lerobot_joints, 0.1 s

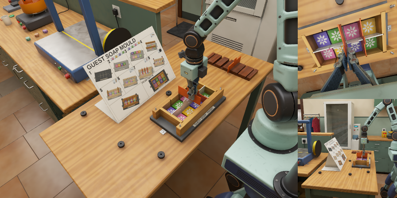R joints 40 19 38 132 -20 35 13, 371 -35 107, -1 0 -100, 0 -100 0, 1. Torso joints 411. Base. Camera -33 522 774, 56 -44 -70, -69 -72 -10
{"j1.pos": 40.0, "j2.pos": 18.9, "j3.pos": 37.7, "j4.pos": 132.2, "j5.pos": -20.5, "j6.pos": 34.8, "j7.pos": 13.1, "grip.pos": 1, "t1.pos": 411.5, "forward.pos": 0.0, "left.pos": 0.0, "turn_left.pos": 0.0}

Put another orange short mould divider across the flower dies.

{"j1.pos": 40.0, "j2.pos": 19.1, "j3.pos": 37.5, "j4.pos": 132.4, "j5.pos": -20.8, "j6.pos": 34.3, "j7.pos": 13.1, "grip.pos": 0, "t1.pos": 411.5, "forward.pos": 0.0, "left.pos": 0.2, "turn_left.pos": 0.0}
